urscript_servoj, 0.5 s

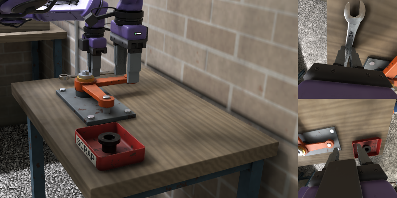R joints 139 52 47 105 -32 -99 67, 484 -262 147, 0 0 -100, 7 -100 0, 58. L joints 76 35 106 91 -59 -121 -80, 536 134 29, 0 0 -100, 8 -100 0, 19. Torso joints 685. Base. Camera 103 -1148 450, 42 84 -35, 90 -43 5
servoj([2.4296, 0.9023, 0.8268, 1.8386, -0.5657, -1.7338, 1.1737]) # right
rq_move(97) # right
servoj([1.3309, 0.6064, 1.8433, 1.5961, -1.0367, -2.1135, -1.3898]) # left
rq_move(203) # left
set_torso([0.685])
set_base([0.000, 0.000, 0.0000])

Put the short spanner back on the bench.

servoj([1.3053, 0.6066, 1.8341, 1.5980, -1.0833, -2.0764, -1.4060]) # left
rq_move(255) # left
